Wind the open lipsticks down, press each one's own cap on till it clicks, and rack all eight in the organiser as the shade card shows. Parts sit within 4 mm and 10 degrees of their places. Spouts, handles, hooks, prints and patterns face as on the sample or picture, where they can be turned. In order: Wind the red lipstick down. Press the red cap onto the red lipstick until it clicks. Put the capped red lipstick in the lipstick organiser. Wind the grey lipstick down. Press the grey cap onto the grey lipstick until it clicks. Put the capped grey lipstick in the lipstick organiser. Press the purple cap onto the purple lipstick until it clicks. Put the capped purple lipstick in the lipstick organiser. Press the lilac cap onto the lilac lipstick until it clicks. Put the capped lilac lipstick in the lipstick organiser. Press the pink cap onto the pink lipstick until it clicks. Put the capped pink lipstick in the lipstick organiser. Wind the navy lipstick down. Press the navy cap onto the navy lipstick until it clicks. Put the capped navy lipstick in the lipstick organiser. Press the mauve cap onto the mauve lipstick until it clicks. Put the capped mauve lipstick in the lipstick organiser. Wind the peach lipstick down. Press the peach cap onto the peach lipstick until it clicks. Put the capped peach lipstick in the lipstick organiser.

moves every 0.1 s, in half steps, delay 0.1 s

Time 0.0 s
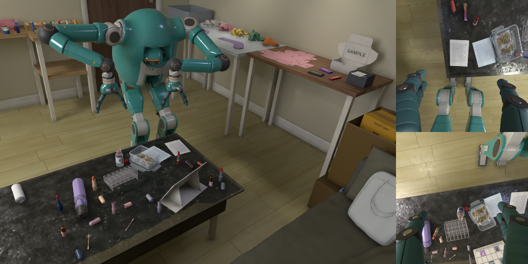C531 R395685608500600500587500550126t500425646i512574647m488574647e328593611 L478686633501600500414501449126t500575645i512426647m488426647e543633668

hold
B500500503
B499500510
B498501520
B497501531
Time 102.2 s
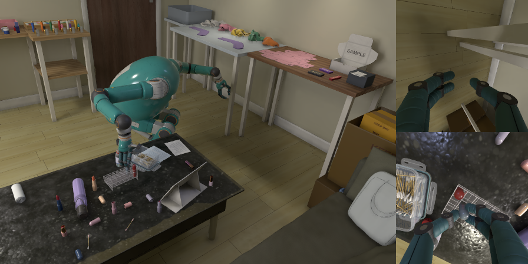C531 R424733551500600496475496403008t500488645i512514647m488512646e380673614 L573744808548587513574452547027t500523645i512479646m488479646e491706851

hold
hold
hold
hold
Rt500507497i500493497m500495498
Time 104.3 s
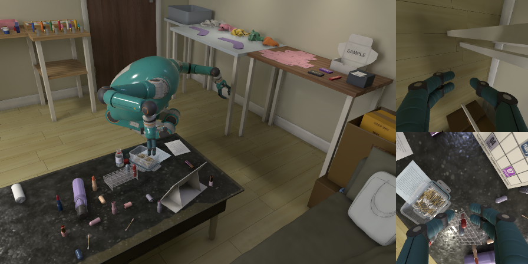C531 R460713556499600497534497406028t500477645i512522647m488522647e397662597 L573744808548587513574452547027t500523645i512479646m488479646e491706851

R615482516502444500500
R615482516502444500500
R617484518500444498500
R615486518500444498500
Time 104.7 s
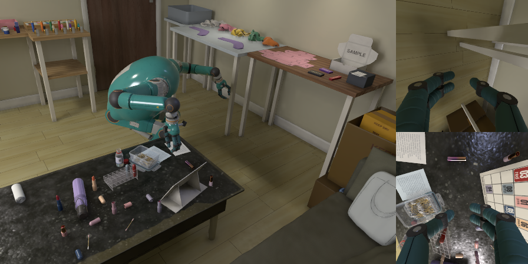C531 R486709560499600499571499429028t500477645i512522647m488522647e416661586 L573744808548587513574452547027t500523645i512479646m488479646e491706851

R615486516500444498500
R613488516500446498500
R603490516500450498500
R577494513500462500500
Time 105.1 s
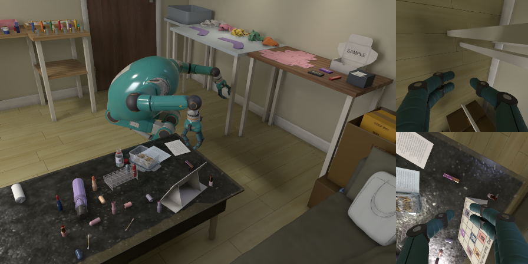C531 R511707564500600500593500464028t500477645i512522647m488522647e438660580 L573744808548587513574452547027t500523645i512479646m488479646e491706851

R548496507500476500500
R522498502500488498500
hold
hold
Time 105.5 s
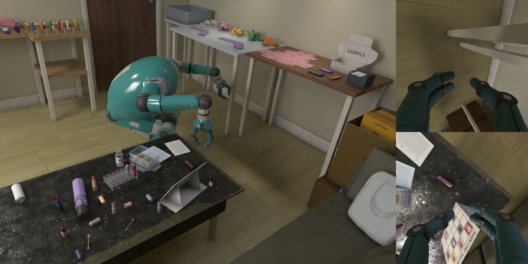C531 R518707565500600500597500475028t500477645i512522647m488522647e445660580 L573744808548587513574452547027t500523645i512479646m488479646e491706851

hold
R509506498489504506500
R521516496477508514500
R540532493459514523500
R555548488442518527500
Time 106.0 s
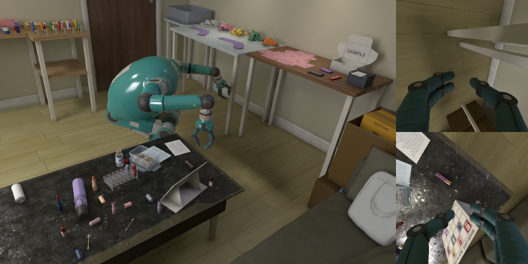C531 R520709564493599488596503471028t500477645i512522647m488522647e453659580 L573744808548587513574452547027t500523645i512479646m488479646e491706851

R562562484431520529500
R561572479427520529500
R552582471430516527500
R541586467437514522500e624532556
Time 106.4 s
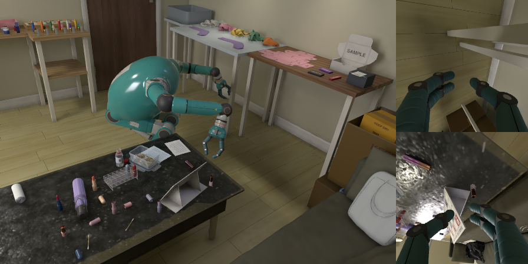C531 R533723559468577445589505456028t500477645i512522647m488522647e482663587 L573744808548587513574452547027t500523645i512479646m488479646e491706851

R520568469459508512500e581522544
R507542475481502504500
R497522485494500501500
hold
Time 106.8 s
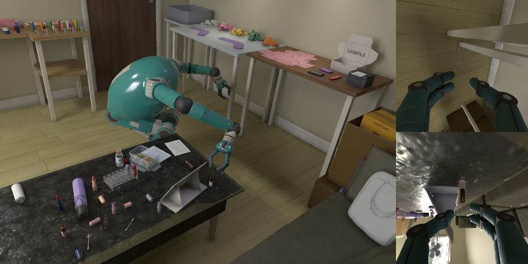C531 R536736553459557429587500451028t500477645i512522647m488522647e493667593 L573744808548587513574452547027t500523645i512479646m488479646e491706851

hold
hold
R497512495
R494522491
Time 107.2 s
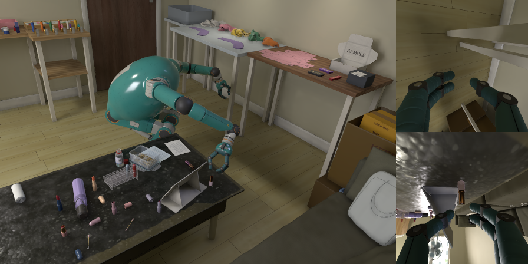C531 R536736553460557428587500451028t500477645i512522647m488522647e493668593 L573744808548587513574452547027t500523645i512479646m488479646e491706851

R492526486
R492526486
R490526486
R492524486
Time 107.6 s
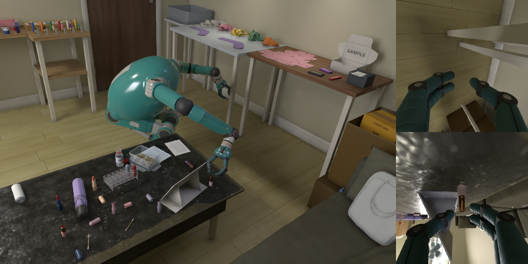C531 R534742550460557428587500451028t500477645i512522647m488522647e494670593 L573744808548587513574452547027t500523645i512479646m488479646e491706851

R494518489
R496512491e507500503
R497508495
R498504498
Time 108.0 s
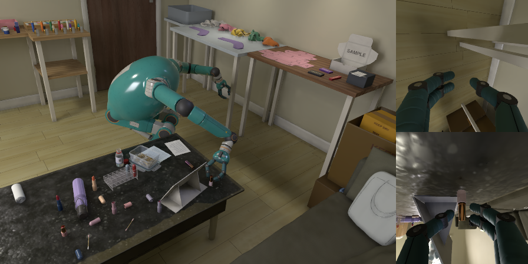C531 R533746547460557428587500451028t500477645i512522647m488522647e494670594 L573744808548587513574452547027t500523645i512479646m488479646e491706851

hold
hold
hold
Rt500505500i500494500m500495500
R500498500
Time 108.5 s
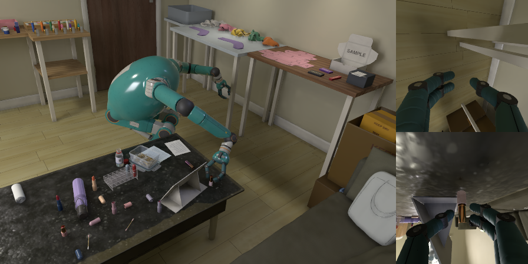C531 R533746547460557428587500451026t500478645i512521647m488521647e494670594 L573744808548587513574452547027t500523645i512479646m488479646e491706851

Rt500505500i500494500m500495500
R500502500t500505500i500494500m500495500
Rt500505500i500494500m500495500
Rt500505500i500494500m500495500
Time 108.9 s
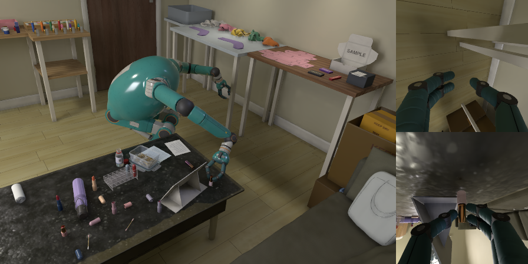C531 R533746547460557429587500451012t500485645i512513647m488515647e494670594 L573744808548587513574452547027t500523645i512479646m488479646e491706851

Rt500502500i500497500m500495500
Rt500499500i500499499m500495500
Rt500503498i500496498m500499499
Rt500508497i500494497m500498498
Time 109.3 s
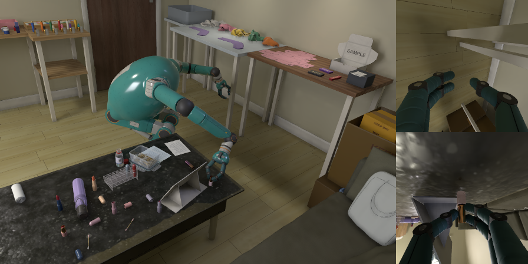C531 R533746547460557428587500451010t500485646i512512647m488511647e494670594 L573744808548587513574452547027t500523645i512479646m488479646e491706851

Rt500511496i500493498m500496498
Ri500493498m500494498
Ri500492498
R500498500i500492497m500493497
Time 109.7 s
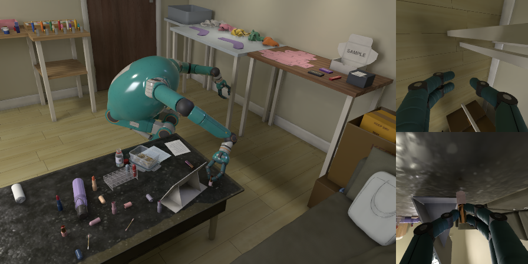C531 R533746547460557428587500451008t500487645i512511647m488512647e494670594 L573744808548587513574452547027t500523645i512479646m488479646e491706851

R500490500
R502478502
R506456520502494498500
R515444540504484499500
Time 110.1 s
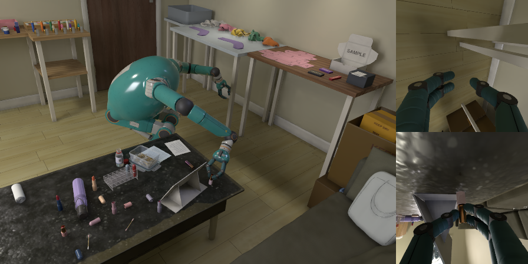C531 R534741549462558428588500453007t500487645i512511647m488511646e492667593 L573744808548587513574452547027t500523645i512479646m488479646e491706851

R526464568504472499500
R530496585505464497500
R522520563504474499500
R512528531502488500500
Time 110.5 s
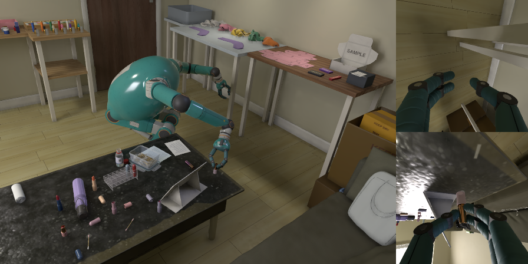C531 R540738564479561424596500473007t500487645i512511647m488511646e490664592 L573744808548587513574452547027t500523645i512479646m488479646e491706851

R506520513
hold
R498502500
hold
hold
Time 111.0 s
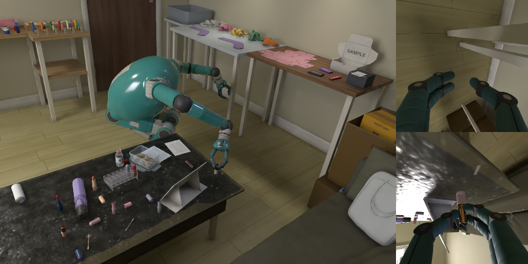C531 R540741566480561424597500475007t500487645i512511647m488511646e491664592 L573744808548587513574452547027t500523645i512479646m488479646e491706851

hold
R500500498501500494500
R500504498502500490500
R500510500502500492500
R500518500
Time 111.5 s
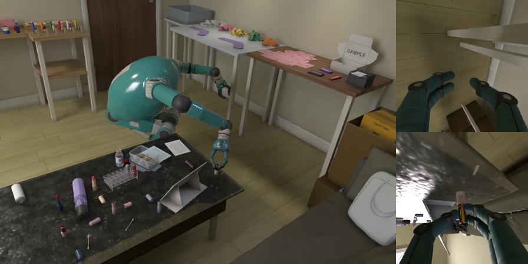C531 R540742566483563424597496475007t500487645i512511647m488511646e490664591 L573744808548587513574452547027t500523645i512479646m488479646e491706851

R500520500
R500516500
R500512500
R500510500
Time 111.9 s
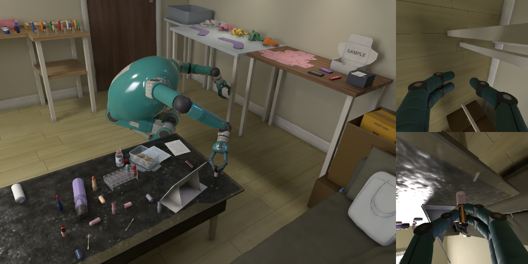C531 R540745566483563424597496474007t500487645i512511647m488511646e491665592 L573744808548587513574452547027t500523645i512479646m488479646e491706851

R500508500
hold
R500502500
hold
Rt500506498i500494498m500496499
Rt500502499i500498499m500498499
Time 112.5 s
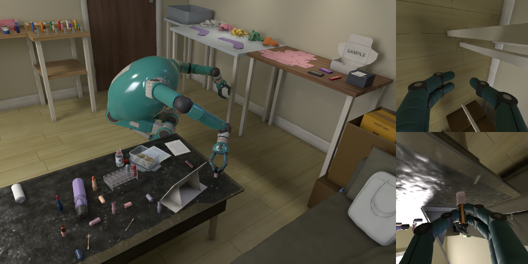C531 R540746565483563424597496474009t500486645i512511647m488512646e491666592 L573744808548587513574452547027t500523645i512479646m488479646e491706851

R500500500t500499500i500501500m500501500
Rt500498500i500502500m500502500
Rt500497500i500503500m500503500
Rt500496500i500504500m500504500
Rt500492500i500509500m500508500
R501494504t500494500
R502486509
